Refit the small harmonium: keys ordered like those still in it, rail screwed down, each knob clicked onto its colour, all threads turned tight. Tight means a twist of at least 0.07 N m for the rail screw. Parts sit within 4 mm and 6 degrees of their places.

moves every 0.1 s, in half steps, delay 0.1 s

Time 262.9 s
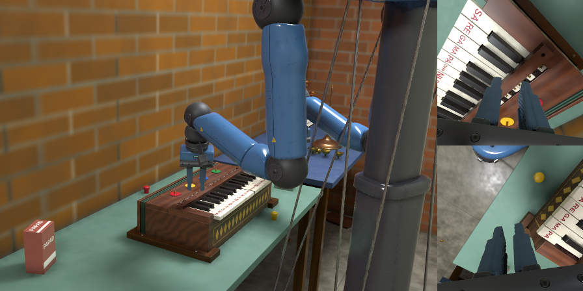C516 R567627648500600500406500467015e620589592 L488628583499598519400500493026e545588518

B501482574
B500483571
B500484566
B500485560
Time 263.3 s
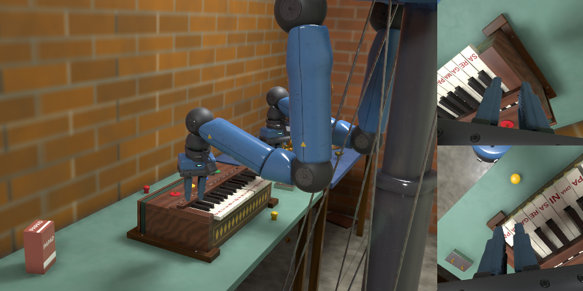C516 R550627645500600500416500446015e614589603 L488628563494598518404500470026e559588514

B500487554
B499489546
B499490538
B500492530
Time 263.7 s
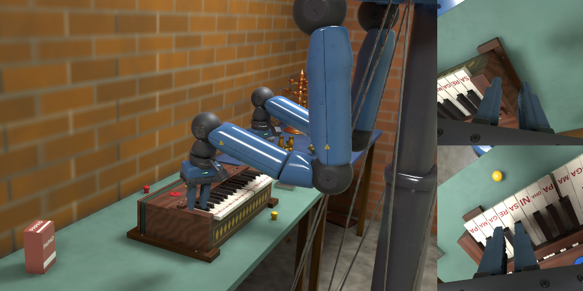C516 R539627641500600500425500434015e609589610 L490628550491598517410500456026e569588512

B500495521
B500498512
hold
hold
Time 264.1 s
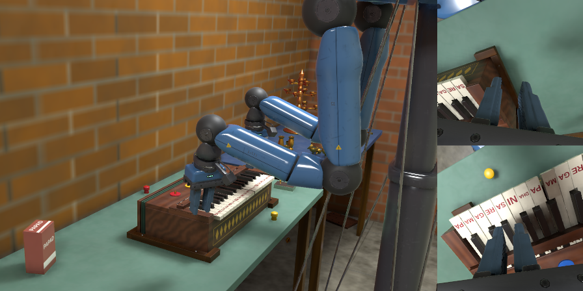C516 R533627638500600500431500427015e606589612 L492628543490598516414500448026e573588512

hold
hold
hold
R513502518500492500506
